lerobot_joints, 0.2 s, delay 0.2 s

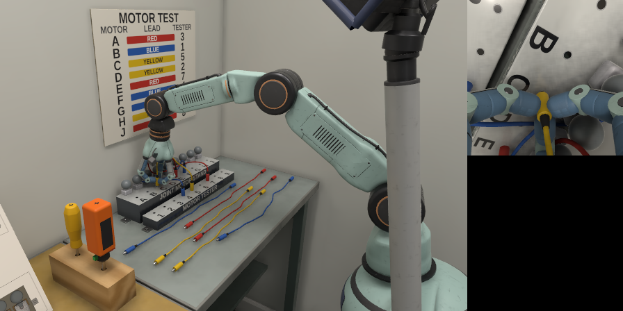R joints -8 36 61 -2 64 9, 630 90 78, 12 1 -99, 99 1 12, 7, tips 0 -13 132, 9 5 132, -9 5 132. Torso joints 136. Base. Camera -106 853 587, 48 -79 -37, -85 -53 3
{"j1.pos": -8.4, "j2.pos": 36.5, "j3.pos": 60.9, "j4.pos": -2.3, "j5.pos": 64.2, "j6.pos": 8.6, "grip.pos": 5, "thumb_x.pos": 0.0, "thumb_y.pos": -13.0, "thumb_z.pos": 132.3, "index_x.pos": 9.1, "index_y.pos": 5.5, "index_z.pos": 132.1, "middle_x.pos": -8.9, "middle_y.pos": 5.0, "middle_z.pos": 131.8, "t1.pos": 135.7, "forward.pos": 0.0, "left.pos": 0.0, "turn_left.pos": 0.0}

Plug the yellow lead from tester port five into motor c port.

{"j1.pos": -8.5, "j2.pos": 37.3, "j3.pos": 61.0, "j4.pos": -2.8, "j5.pos": 63.4, "j6.pos": 8.9, "grip.pos": 3, "thumb_x.pos": 0.0, "thumb_y.pos": 3.8, "thumb_z.pos": 119.5, "index_x.pos": -11.9, "index_y.pos": -6.6, "index_z.pos": 112.1, "middle_x.pos": 11.1, "middle_y.pos": -6.1, "middle_z.pos": 112.9, "t1.pos": 135.5, "forward.pos": -0.1, "left.pos": 0.0, "turn_left.pos": 0.0}
